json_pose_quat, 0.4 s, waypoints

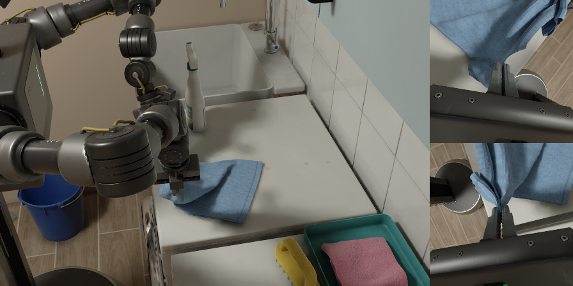R 446 -203 114, 2 31 -95, 100 -6 0, 5. L 443 -5 109, 23 -45 -86, -89 -46 0, 2. Base. Camera 389 -1177 995, 12 79 -61, 98 -18 -3
{"right": {"position": [0.446, -0.203, 0.114], "rotation": [0.107, -0.720, -0.676, -0.114], "gripper": 0.005}, "left": {"position": [0.443, -0.005, 0.109], "rotation": [0.138, 0.826, -0.499, 0.225], "gripper": 0.002}, "base": [0.000, 0.000, 0.000]}

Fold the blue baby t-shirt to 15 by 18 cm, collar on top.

{"right": {"position": [0.443, -0.200, 0.163], "rotation": [0.115, -0.735, -0.656, -0.129], "gripper": 0.000}, "left": {"position": [0.442, -0.001, 0.166], "rotation": [0.134, 0.824, -0.503, 0.222], "gripper": 0.000}}
